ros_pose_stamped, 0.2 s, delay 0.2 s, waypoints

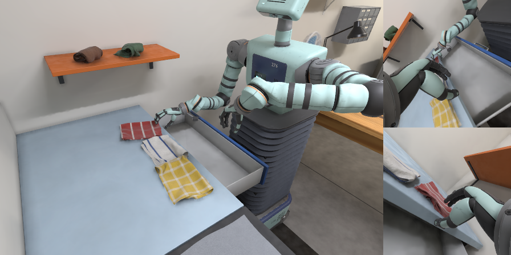R 531 -236 817, 57 -16 -80, 77 -22 59, 45, tips 12 11 105, 18 68 106, 3 68 105. L 446 140 972, 0 0 -100, 0 100 0, 36, tips 13 -15 104, 18 -64 106, 3 -64 105. Base. Camera 973 633 1414, -49 -69 -53, -83 56 3
right_pose: {position: {x: 0.5313, y: -0.2360, z: 0.8170}, orientation: {x: 0.757, y: 0.574, z: 0.190, w: 0.249}}
right_gripper: {position: 0.0447}
right_thumb: {thumb_x: 0.0123, thumb_y: 0.0111, thumb_z: 0.1049}
right_index: {index_x: 0.0178, index_y: 0.0683, index_z: 0.1058}
right_middle: {middle_x: 0.0031, middle_y: 0.0684, middle_z: 0.1055}
left_pose: {position: {x: 0.4461, y: 0.1397, z: 0.9722}, orientation: {x: -0.002, y: 1.000, z: 0.001, w: 0.001}}
left_gripper: {position: 0.0361}
left_thumb: {thumb_x: 0.0125, thumb_y: -0.0152, thumb_z: 0.1043}
left_index: {index_x: 0.0177, index_y: -0.0639, index_z: 0.1056}
left_middle: {middle_x: 0.0035, middle_y: -0.0638, middle_z: 0.1054}
base: {forward: 0.0000, left: 0.0000, turn_left: 0.000}

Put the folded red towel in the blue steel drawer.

right_pose: {position: {x: 0.5333, y: -0.2367, z: 0.8070}, orientation: {x: 0.759, y: 0.576, z: 0.183, w: 0.243}}
right_gripper: {position: 0.0685}
right_thumb: {thumb_x: 0.0123, thumb_y: -0.0015, thumb_z: 0.1049}
right_index: {index_x: 0.0179, index_y: 0.0797, index_z: 0.1058}
right_middle: {middle_x: 0.0031, middle_y: 0.0798, middle_z: 0.1054}
left_pose: {position: {x: 0.4464, y: 0.1397, z: 0.9721}, orientation: {x: -0.002, y: 1.000, z: 0.001, w: 0.001}}
left_gripper: {position: 0.0358}
left_thumb: {thumb_x: 0.0126, thumb_y: -0.0149, thumb_z: 0.1043}
left_index: {index_x: 0.0177, index_y: -0.0640, index_z: 0.1056}
left_middle: {middle_x: 0.0035, middle_y: -0.0640, middle_z: 0.1054}
base: {forward: 0.0006, left: 0.0000, turn_left: 0.000}
